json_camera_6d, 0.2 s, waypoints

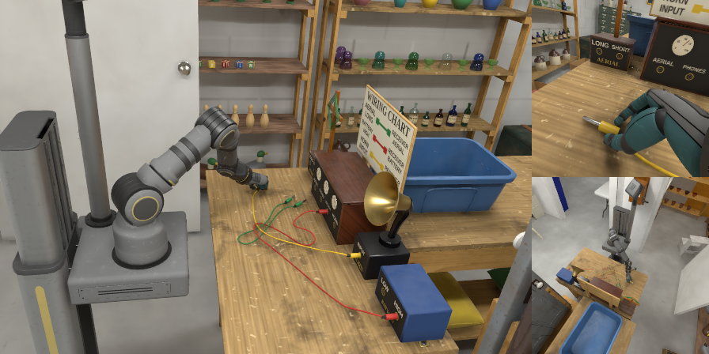R -28 38 1664, -6 46 89, 100 3 5, 9, tips 14 24 104, 13 55 106, 5 36 62. Base. Camera 847, 6 -88 -48
{"arm": {"position": [-0.028, 0.038, 1.664], "rotation": [0.004, -0.889, 0.458, 0.998, 0.030, 0.050], "gripper": 0.009, "thumb": [0.014, 0.024, 0.104], "index": [0.013, 0.055, 0.106], "middle": [0.005, 0.036, 0.062]}, "base": [0.000, 0.000, 0.000]}

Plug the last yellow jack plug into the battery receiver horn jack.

{"arm": {"position": [-0.029, 0.042, 1.666], "rotation": [0.004, -0.888, 0.460, 0.998, 0.032, 0.052], "gripper": 0.003, "thumb": [0.013, 0.028, 0.104], "index": [0.013, 0.050, 0.105], "middle": [0.005, 0.036, 0.062]}, "base": [0.000, 0.000, 0.000]}
